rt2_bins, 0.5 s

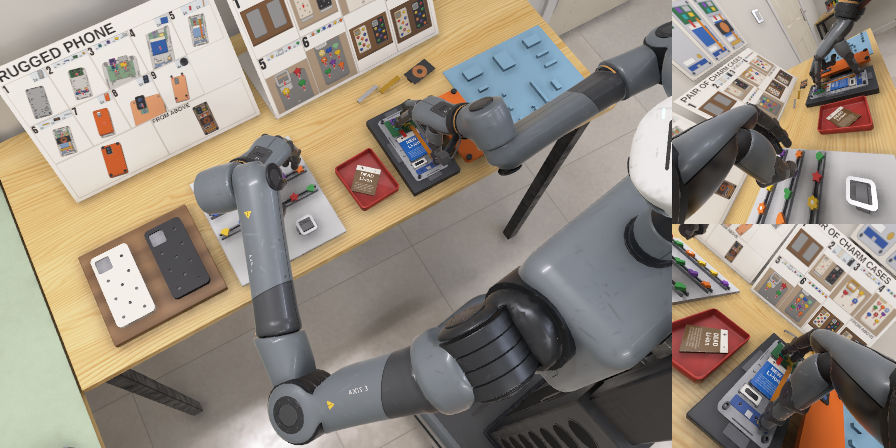R 479 -58 45, 7 6 -100, 100 0 7, 92, tips 17 -8 124, 29 101 125, 6 101 125, -13 40 67. L 560 211 104, 4 -18 -98, -49 86 -17, 21, tips 17 -28 123, 25 -66 125, 6 -65 125, -14 -66 121. Base. Camera 62 438 1147, 32 -21 -93, -61 -79 -3

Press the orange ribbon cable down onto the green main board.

0 128 127 127 128 131 134 18 128 129 129 128 128 128 128 128 128 128 128 128 128 128 128 128 128 128 200 128 128 128 128 128 128 128 128 128 128 128 128 128 128 128
